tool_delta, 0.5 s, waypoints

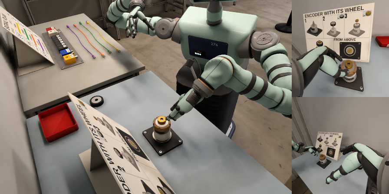R -32 349 803, 49 62 -61, -72 -10 -68, 81, tips 13 -10 103, 18 89 104, 3 90 105. L 49 490 480, -53 80 28, 43 -3 90, 18, tips 13 -18 104, 13 -62 105, 5 -37 61. Base. Camera 619, -4 65 76, 100 6 0

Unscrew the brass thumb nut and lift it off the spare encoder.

R500500500500500500500 L504492526467547528508t500506500i499495501m500500501
